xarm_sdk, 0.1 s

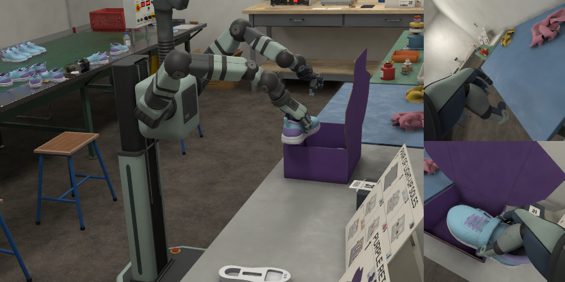R 576 -142 204, -13 53 -84, 97 -12 -22, 64, tips 12 2 106, 18 78 106, 3 80 106, -11 80 102. L 565 317 178, 11 20 -97, -27 -94 -22, 30, tips 12 -10 91, 13 -69 91, 5 -37 62, -8 -33 55. Base. Camera 970 -2015 843, -33 88 -34, 94 33 -6
right.set_servo_cartesian([576.3, -142.0, 203.6, -165.0, -30.0, 75.4])
right.set_gripper_position(675)
right.move_thumb(12.0, 2.4, 105.7)
right.move_index(17.7, 77.9, 106.2)
right.move_middle(3.1, 80.0, 105.9)
right.move_ring(-11.0, 80.0, 102.5)
left.set_servo_cartesian([564.9, 317.2, 178.3, -167.4, -2.7, -16.7])
left.set_gripper_position(312)
left.move_thumb(12.5, -10.4, 91.0)
left.move_index(12.9, -68.6, 91.1)
left.move_middle(5.1, -36.7, 62.2)
left.move_ring(-8.0, -33.5, 55.2)
base.move(0.0, 0.0, 0.0)

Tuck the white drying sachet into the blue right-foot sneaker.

right.set_servo_cartesian([575.9, -139.6, 204.6, -165.0, -29.9, 75.4])
right.set_gripper_position(518)
right.move_thumb(12.9, 31.2, 103.0)
right.move_index(18.1, 62.9, 106.5)
right.move_middle(3.3, 71.4, 105.1)
right.move_ring(-10.7, 75.2, 102.2)
left.set_servo_cartesian([564.5, 319.7, 177.9, -167.5, -2.7, -16.7])
left.set_gripper_position(308)
left.move_thumb(12.6, -10.0, 90.9)
left.move_index(12.8, -67.9, 91.5)
left.move_middle(5.2, -36.7, 62.3)
left.move_ring(-8.1, -33.6, 54.5)
base.move(1.0, -7.3, -0.2)
